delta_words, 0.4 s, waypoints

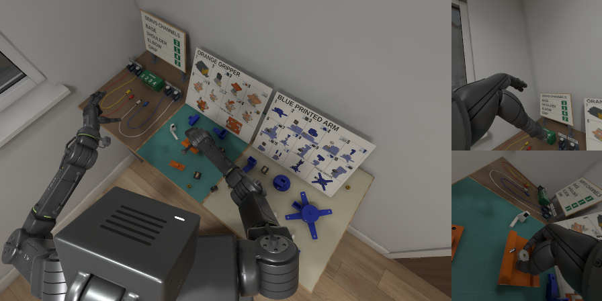R -192 987 521, -1 100 2, -51 -2 86, 13, tips 13 21 104, 13 58 105, 5 36 62, -8 34 55, -18 33 50. L -422 661 492, 35 54 76, 39 66 -65, 81, tips 13 11 103, 20 -89 104, 5 -89 106, -9 -34 55, -18 -33 50. Base. Camera 1049, -3 90 43, 100 4 0

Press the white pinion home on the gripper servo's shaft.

R right 2 up 12 away 2 open 1t500500500i500500500m500500500r500500500l500500501 L right 0 tipaway 0t500499501i500500500m500500500r500500500l500500500 B500500500
